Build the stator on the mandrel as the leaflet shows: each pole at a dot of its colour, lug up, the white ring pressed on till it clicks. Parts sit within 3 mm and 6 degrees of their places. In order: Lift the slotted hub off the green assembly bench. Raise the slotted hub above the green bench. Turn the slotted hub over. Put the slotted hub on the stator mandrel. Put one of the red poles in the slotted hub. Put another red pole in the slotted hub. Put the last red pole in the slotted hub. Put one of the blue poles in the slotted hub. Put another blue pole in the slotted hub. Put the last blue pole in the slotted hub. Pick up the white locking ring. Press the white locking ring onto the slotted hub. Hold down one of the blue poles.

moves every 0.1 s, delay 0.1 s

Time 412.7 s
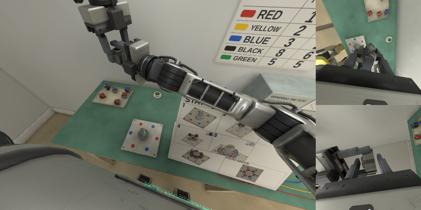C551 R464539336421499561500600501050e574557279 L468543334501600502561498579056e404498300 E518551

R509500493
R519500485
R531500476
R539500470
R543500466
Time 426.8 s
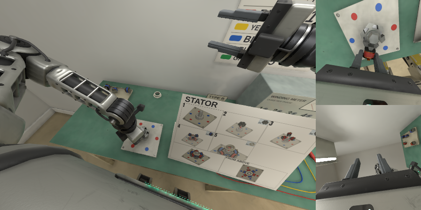C551 R533519323421500561500600500050e625515235 L473616291500600500574500433031e410532311 E518551

hold
L500503500
L500507500
L500509500
L500509500
L500506500
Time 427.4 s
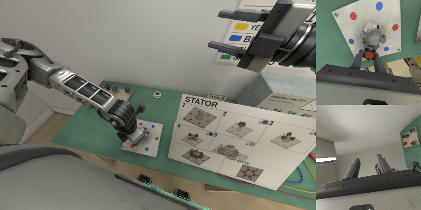C551 R533519323421500561500600500050e625515235 L473619291500600500574500433031e411534312 E518551

L500503500500499500510
L500501500500499500505
L500501500500500500500
L500500500
hold
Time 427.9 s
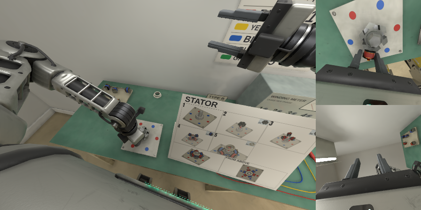C551 R533519323421500561500600500050e625515235 L473620291500600500574500433036e411535312 E518551

hold
L500491500
L499481502e494487498
L496469508e487478494
Re500501500 L491463518500500500506e479474487
L483474533500501500500
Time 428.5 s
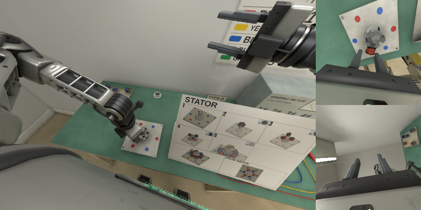C551 R533520323421500561500600500050e624515235 L471608295500600500574500433042e405527308 E518551

L476489546
L470498551501501499500
L467500551503502498500
L463500548505502496500
L461500545506502495500
